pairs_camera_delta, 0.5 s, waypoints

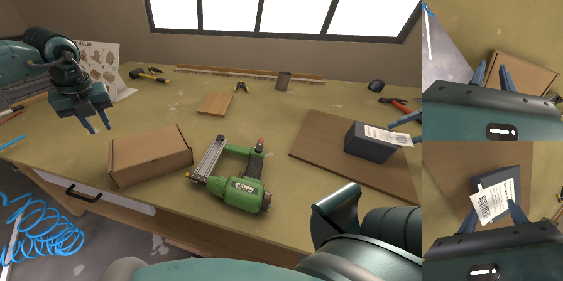R 601 -22 509, -43 45 79, -70 -72 3, 64. L -319 -38 460, -12 63 77, 85 -33 41, 30. Base. Head -26 40. Camera 420, 0 -76 -64

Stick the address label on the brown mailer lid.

R: position x=-6 y=-17 z=-10 | L: position x=+0 y=+0 z=+0 | base forward=+0 left=+0 turn_left=+0.0 | head pan=+0.1 tilt=+0.0
